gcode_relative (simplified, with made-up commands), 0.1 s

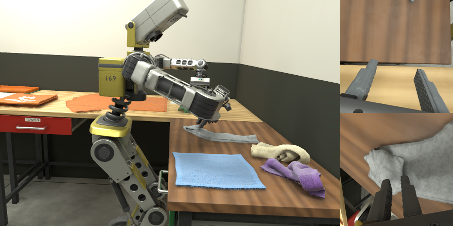R 340 -1 844, -30 52 -80, 40 -69 -60, 15. L 368 291 919, -10 -46 -88, -98 22 0, 55. Base. Camera 134 -1266 1184, 5 97 -22, 100 -4 5

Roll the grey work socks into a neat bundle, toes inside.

T1 G91 G1 X-1.9 Y3.0 Z1.8 A-3.5 B-1.7 C0.0 S14.9
